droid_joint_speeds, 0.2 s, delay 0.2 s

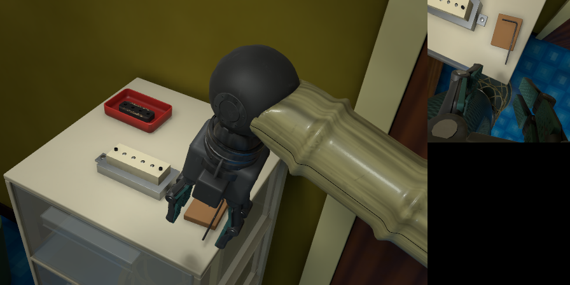R joints 132 58 98 133 -46 -91 -103, 394 -143 984, 9 22 -97, 10 -97 -21, 60. Torso joints 308. Camera 15 -325 1446, 71 33 -63, 47 -88 7

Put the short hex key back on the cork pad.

[0.07, -0.18, 0.03, -0.12, 0.20, -0.27, 0.12, 0.46, 0.001]
